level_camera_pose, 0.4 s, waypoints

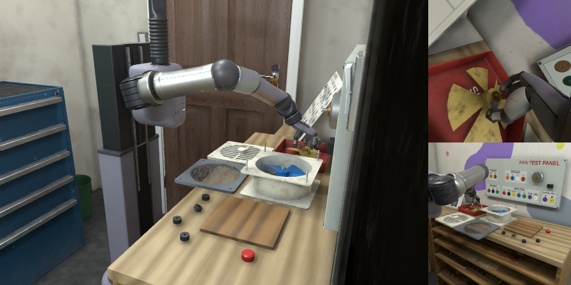R 337 422 1141, 0 100 0, 97 0 -26, 17, tips 14 19 90, 14 60 91, 5 37 62, -9 34 55. Base. Camera 463, 0 33 94, 100 0 0
R584605535500600500597500474017t500500500i500500500m500500500r500500500 B500500500

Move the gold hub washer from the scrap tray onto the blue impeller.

R584606535500600500596500474017
